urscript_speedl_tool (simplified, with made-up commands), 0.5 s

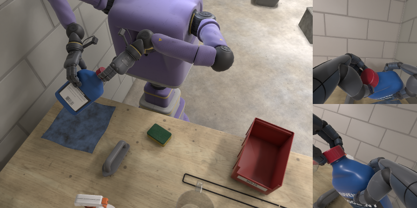R -313 643 607, 25 83 -50, -27 -44 -86, 53, tips 16 6 106, 26 75 107, 7 75 107. L -213 602 599, -77 63 -8, 11 26 96, 33, tips 15 -14 105, 26 -63 106, 7 -63 106. Camera 980, -3 80 60, 100 3 0

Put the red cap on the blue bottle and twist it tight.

right: speedl(in_tool([0.001, 0.000, 0.001, 0.00, 0.00, 0.00]), a=5)
right: rq_move(138)
right: set_thumb([0.000, 0.000, 0.000])
right: set_index([0.000, 0.000, 0.000])
right: set_middle([0.000, 0.000, 0.000])
left: speedl(in_tool([-0.001, 0.002, 0.001, -0.01, -0.01, 1.89]), a=5)
left: rq_move(198)
left: set_thumb([0.000, 0.000, 0.000])
left: set_index([0.000, 0.000, 0.000])
left: set_middle([0.000, 0.000, 0.000])
